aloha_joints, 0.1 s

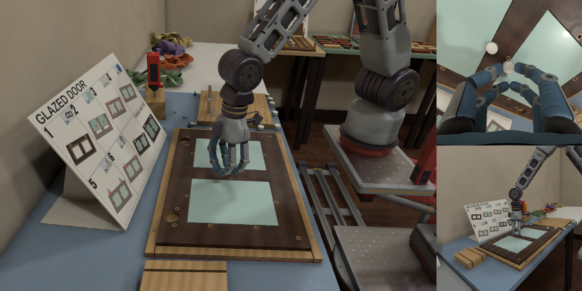R joints -26 27 115 1 34 -101, 755 221 887, 6 3 -100, -59 81 -1, 16, tips 19 -17 146, 18 16 147, -18 8 144, -18 -8 144. Torso joints 367. Base. Camera 800 875 1356, -3 -85 -53, -100 0 5
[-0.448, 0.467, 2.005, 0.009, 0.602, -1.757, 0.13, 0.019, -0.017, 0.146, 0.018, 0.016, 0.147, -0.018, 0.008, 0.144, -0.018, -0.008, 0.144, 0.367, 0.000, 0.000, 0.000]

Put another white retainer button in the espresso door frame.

[-0.445, 0.471, 2.009, 0.011, 0.593, -1.761, 0.01, 0.019, -0.009, 0.143, 0.018, 0.006, 0.143, -0.018, 0.005, 0.143, -0.018, -0.005, 0.143, 0.367, 0.000, 0.000, 0.000]
